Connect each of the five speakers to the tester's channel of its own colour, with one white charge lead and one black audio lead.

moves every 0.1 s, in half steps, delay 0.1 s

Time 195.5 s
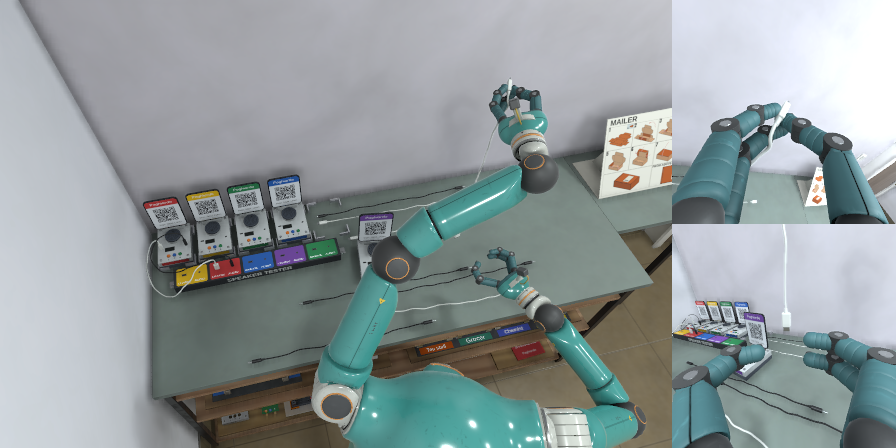C553 R603784434440500580580500560038t500472630i512527631m488527631e679811331 L591658455499502600589454501000t500505644i512489647m488499645e528692373

L504502500504480499500
hold
hold
L496500501
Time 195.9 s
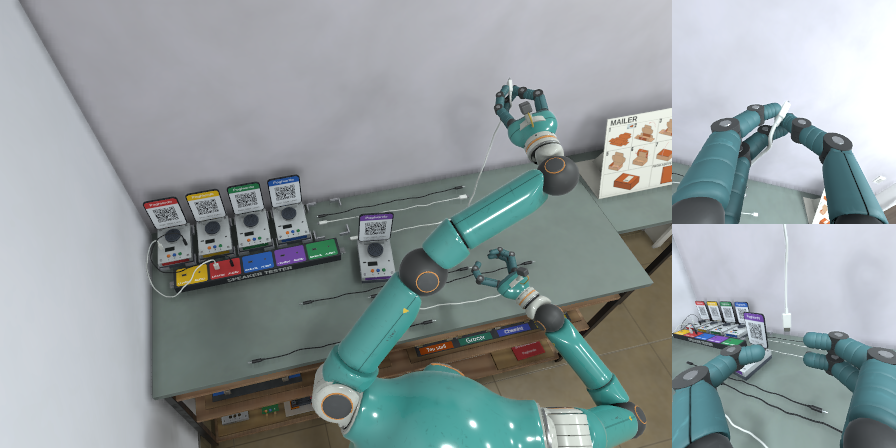C553 R603784434440500580580500560038t500472630i512527631m488527631e679811331 L591658455487500599588454511000t500505644i512489647m488499645e542698369

hold
hold
R478504534501506502500
R456508566503510503500
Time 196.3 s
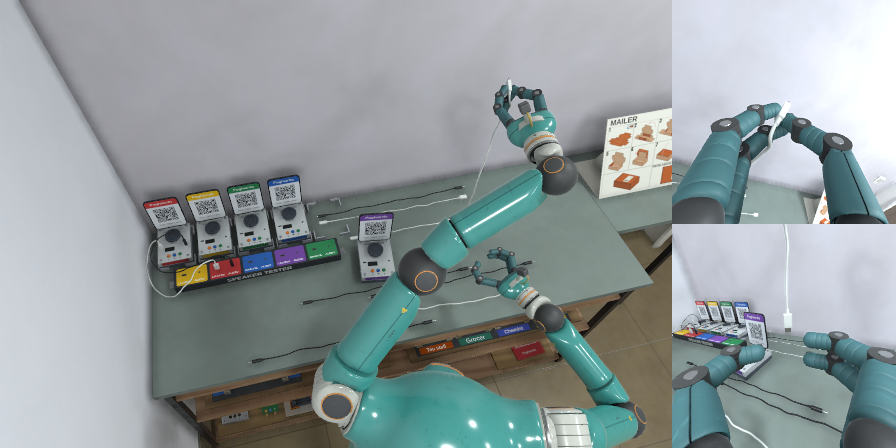C553 R601784436442500581581500558038t500472630i512527631m488527631e675814334 L591658455488500599588454511000t500505644i512489647m488499645e541697369

R446510578503512503500
R450508572501512504500
R469504544501508502500
hold
